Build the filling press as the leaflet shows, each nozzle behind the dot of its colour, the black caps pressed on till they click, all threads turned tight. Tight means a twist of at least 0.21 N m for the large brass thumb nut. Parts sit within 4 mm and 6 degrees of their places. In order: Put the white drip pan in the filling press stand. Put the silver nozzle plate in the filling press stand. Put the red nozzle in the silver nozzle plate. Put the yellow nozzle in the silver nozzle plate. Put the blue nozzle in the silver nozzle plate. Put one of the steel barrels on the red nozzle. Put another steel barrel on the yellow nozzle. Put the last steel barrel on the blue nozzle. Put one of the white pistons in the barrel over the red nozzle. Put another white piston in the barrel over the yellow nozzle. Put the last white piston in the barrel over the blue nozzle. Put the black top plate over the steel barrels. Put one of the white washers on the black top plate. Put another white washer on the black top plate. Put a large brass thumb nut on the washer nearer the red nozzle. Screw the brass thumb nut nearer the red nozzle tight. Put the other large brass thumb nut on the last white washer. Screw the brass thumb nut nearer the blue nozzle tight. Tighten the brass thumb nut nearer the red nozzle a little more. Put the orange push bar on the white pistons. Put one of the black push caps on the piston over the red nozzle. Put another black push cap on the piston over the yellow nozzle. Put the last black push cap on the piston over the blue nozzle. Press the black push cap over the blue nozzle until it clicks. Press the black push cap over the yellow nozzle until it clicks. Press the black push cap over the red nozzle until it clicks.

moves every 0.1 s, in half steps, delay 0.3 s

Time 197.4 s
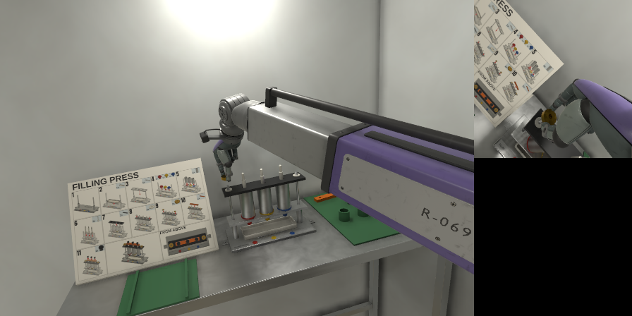C517 R482575436500600499460501592006t516527621i517564622m507532570r492529565l483531557e510530391

hold
hold
R504496499
hold
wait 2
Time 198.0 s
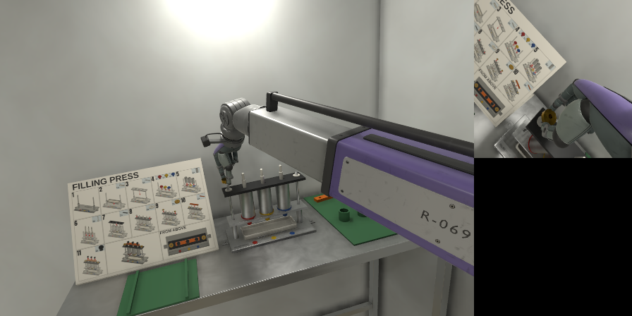C517 R482575436500600500460500591006t516527621i517564622m507532570r492529565l483531557e510530391

R503500500500500497500
R503504500500500494500
R503510500
R503514500
R502516499502500499500
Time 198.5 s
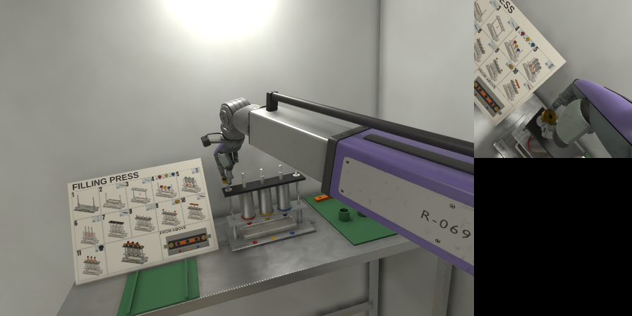C517 R482576436501600500460501591006t516527621i517564622m507532570r492529565l483531557e510530391

R502516499
hold
hold
hold
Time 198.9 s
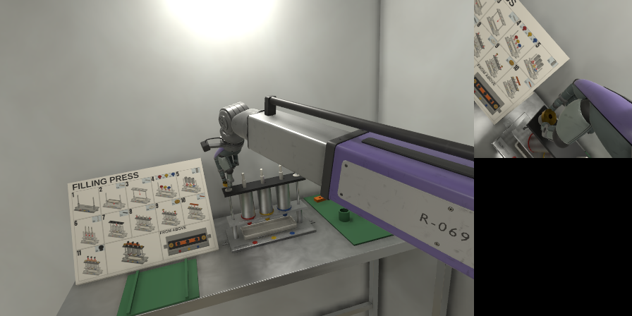C517 R482579436503600500460501591006t516527621i517564622m507532570r492529565l483531557e509533391

R503496497500528500500
R504498499500556500500
R503498497500572500500
R503496497500574500500
